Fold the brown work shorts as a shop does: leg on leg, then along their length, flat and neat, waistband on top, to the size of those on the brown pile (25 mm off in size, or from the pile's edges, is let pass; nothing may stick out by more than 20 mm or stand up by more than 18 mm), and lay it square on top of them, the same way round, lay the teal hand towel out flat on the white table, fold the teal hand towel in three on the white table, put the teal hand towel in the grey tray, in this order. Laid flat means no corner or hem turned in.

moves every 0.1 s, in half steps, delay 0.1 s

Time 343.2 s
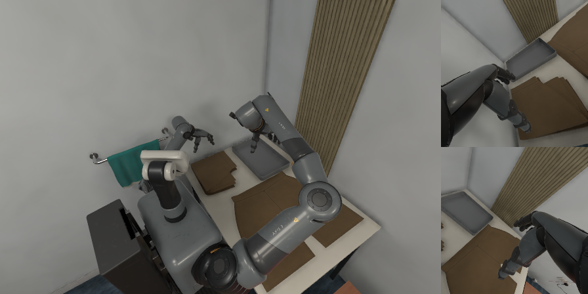C540 R534642419500600501581500559096t517487622i529606624m506607625r482607621e552615325 L460693483500600500419500441096t517513622i529394623m506393625r482393621e390706426

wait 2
R495504504503500506500
R488510509508502515500
R479514514512504525500e507510495
R470516518518506535500e510512490
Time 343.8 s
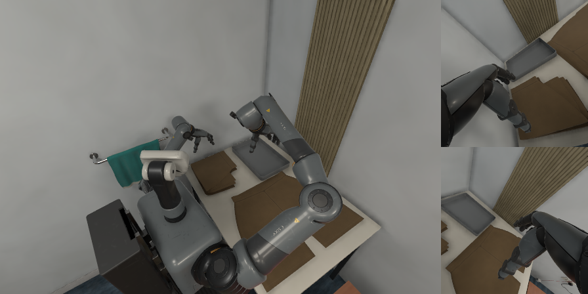C540 R532644420492600505581504558096t517487622i529606623m506607625r482607621e553617325 L460693483500600500419500441096t517513622i529394623m506393625r482393621e390706426

R463514521521510545500e516520488
R457512524524514556500e520528488
R451506528526520569500e522534485
R450494530527526581500e524538481
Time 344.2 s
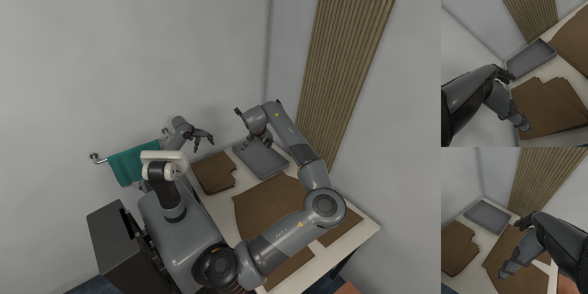C540 R522646426458588522581525554096t517487622i529606623m506607625r482607621e557622322 L460693483500600500419500441096t517513622i529394623m506393625r482393621e390706426

R456478531525532593500e525544479
R468460530522540605500e525546475
R487446532517546616500e524550472
R517436532512552625500e523550467
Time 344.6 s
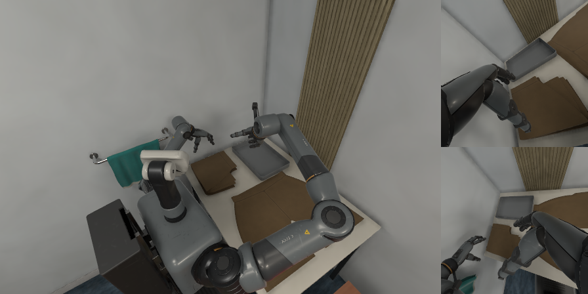C540 R512638434421536550559569542096t517487622i529606623m506607625r482607621e562631318 L460693483500600500419500441096t517513622i529394623m506393625r482393621e390706426

R552434530507556634500e522558464
R589438525502560642500e519558460
R625454520499562649500e517562461
R660480512495564652500e514562458
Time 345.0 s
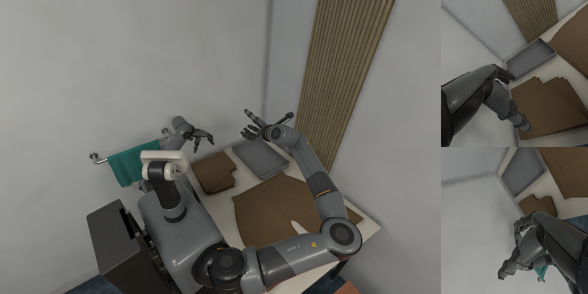C540 R526622441453463580486593534096t517487622i529606623m506607625r482607621e566643310 L460693483500600500419500441096t517513622i529394623m506393625r482393621e390706426

R687516499495564656500e509558455
R700554484495566656500
R703594465496568655500
R694624444499570652500
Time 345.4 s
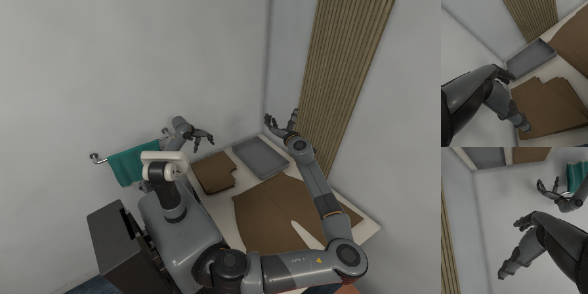C540 R570628440544466583424535555096t517487622i529606623m506607625r482607621e567654300 L460693483500600500419500441096t517513622i529394623m506393625r482393621e391706427

R678652424501572649500
R652666405503574641500e494536451
R621672390505576630500e493526451
R588668384504578618500e491524454
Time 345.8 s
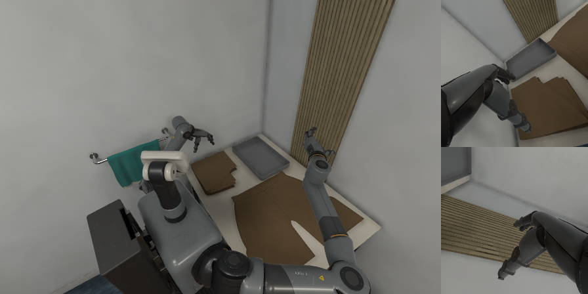C540 R607663422578541547466466587096t517487622i529606623m506607625r482607621e566663290 L460693483500600500419500441096t517513622i529394623m506393625r482393621e391706426

R559662382504576607500e491522459
R534646387502572592500e490516460
R516632390497570580500
R500612400495562568500
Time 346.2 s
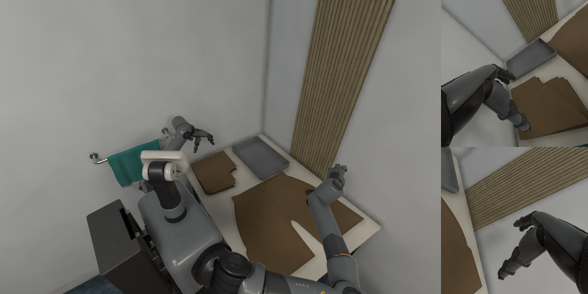C540 R618699396542590514544466583096t517487622i529606623m506607625r482607621e564667281 L460693483500600500419500441096t517513622i529394623m506393625r482393621e390706426

R489590415495554554500
R485572431495544543500
R486552447494534531500
R489536462495524522500
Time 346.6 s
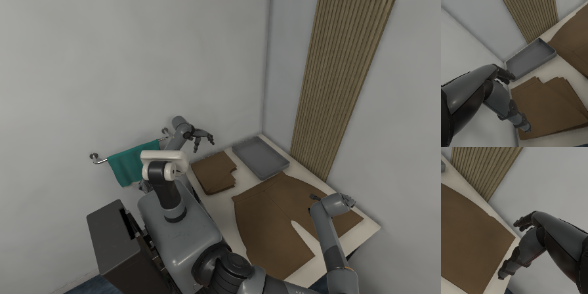C540 R615718379508600502579492560096t517487622i529606623m506607625r482607621e562670276 L460693483500600500419500441096t517513622i529394623m506393625r482393621e390706426

R493518480496512511500
Re502494501
R500500500
R500500500500500500500
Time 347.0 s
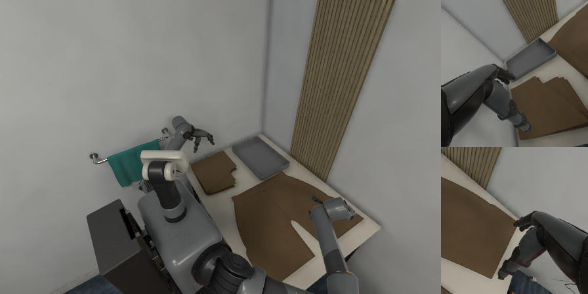C540 R613721375500600500584500554096t517487622i529606623m506607625r482607621e562669276 L460693483500600500419500441096t517513622i529394623m506393625r482393621e390706426

hold
B502500500
B511500500
R502500501 B525500500
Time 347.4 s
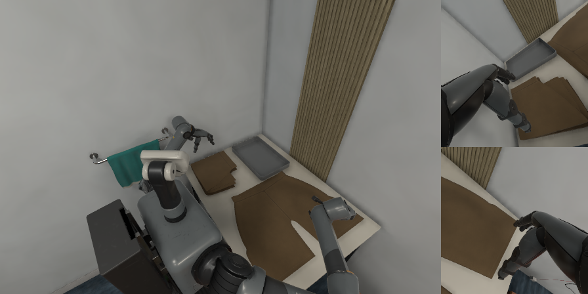C540 R613721375500600500584500554096t517487622i529606623m506607625r482607621e563669277 L460693483501600500419500441096t517513622i529394623m506393625r482393621e392706427

B540500499
B549500499
B551500499
B545500499
